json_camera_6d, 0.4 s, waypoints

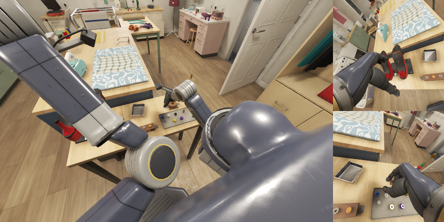R -8 -44 669, -34 60 72, 3 -76 65, 7, tips 15 31 125, 16 63 126, 7 44 74, -10 40 66, -22 39 60. L -284 -55 379, 0 65 76, 63 59 -50, 96, tips 15 12 123, 21 -106 124, 4 -106 125, -13 -107 122, -28 -104 102. Camera 598, 0 -65 -76
{"right": {"position": [-0.008, -0.044, 0.669], "rotation": [-0.939, -0.245, -0.242, 0.032, -0.761, 0.648], "gripper": 0.007, "thumb": [0.015, 0.031, 0.125], "index": [0.016, 0.063, 0.126], "middle": [0.007, 0.044, 0.074], "ring": [-0.010, 0.040, 0.066], "little": [-0.022, 0.039, 0.060]}, "left": {"position": [-0.284, -0.055, 0.379], "rotation": [0.774, -0.482, 0.410, 0.633, 0.590, -0.502], "gripper": 0.096, "thumb": [0.015, 0.012, 0.123], "index": [0.021, -0.106, 0.124], "middle": [0.004, -0.106, 0.125], "ring": [-0.013, -0.107, 0.122], "little": [-0.028, -0.104, 0.102]}}

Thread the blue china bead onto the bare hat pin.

{"right": {"position": [-0.013, 0.011, 0.702], "rotation": [-0.938, -0.206, -0.277, -0.023, -0.763, 0.646], "gripper": 0.016, "thumb": [0.015, 0.025, 0.124], "index": [0.015, 0.069, 0.126], "middle": [0.006, 0.044, 0.074], "ring": [-0.010, 0.040, 0.066], "little": [-0.021, 0.039, 0.059]}, "left": {"position": [-0.284, -0.055, 0.379], "rotation": [0.774, -0.482, 0.410, 0.633, 0.591, -0.501], "gripper": 0.096, "thumb": [0.015, 0.012, 0.123], "index": [0.021, -0.106, 0.124], "middle": [0.004, -0.106, 0.125], "ring": [-0.013, -0.107, 0.122], "little": [-0.028, -0.104, 0.102]}}
